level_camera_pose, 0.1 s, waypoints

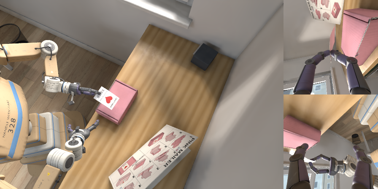R -288 1024 228, -10 78 62, -99 1 -16, 126, tips 0 -71 147, 0 72 147. L -221 1000 387, 98 11 -14, -10 99 12, 0, tips 0 6 145, 0 -7 146. Base. Camera 1152, 1 93 36, 100 -1 0
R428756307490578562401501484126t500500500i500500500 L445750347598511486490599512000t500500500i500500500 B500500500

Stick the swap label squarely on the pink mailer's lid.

R432756307495576564400501490119t500503500i500496500 L454757346599506488495600504000t500494497i500507497
